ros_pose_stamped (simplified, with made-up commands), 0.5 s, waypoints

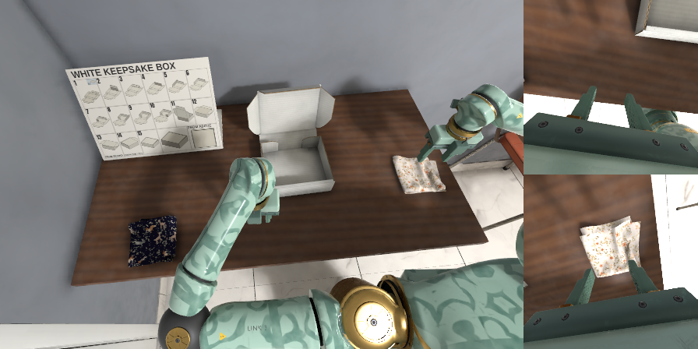R 544 -83 113, 0 -1 -100, -1 -100 1, 60. L 360 436 125, 0 0 -100, 0 -100 0, 50. Base. Camera 121 408 764, 50 2 -87, -1 -100 -2
right_pose: {position: {x: 0.5438, y: -0.0830, z: 0.1130}, orientation: {x: 1.000, y: -0.003, z: -0.001, w: 0.004}}
right_gripper: {position: 0.0598}
left_pose: {position: {x: 0.3604, y: 0.4364, z: 0.1247}, orientation: {x: -1.000, y: 0.000, z: 0.000, w: 0.002}}
left_gripper: {position: 0.0498}
base: {forward: 0.0000, left: 0.0000, turn_left: 0.000}

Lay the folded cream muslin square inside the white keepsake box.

right_pose: {position: {x: 0.5385, y: -0.0523, z: 0.0658}, orientation: {x: 0.997, y: 0.017, z: 0.069, w: 0.020}}
right_gripper: {position: 0.0568}
left_pose: {position: {x: 0.3604, y: 0.4365, z: 0.1247}, orientation: {x: -1.000, y: 0.000, z: 0.000, w: 0.002}}
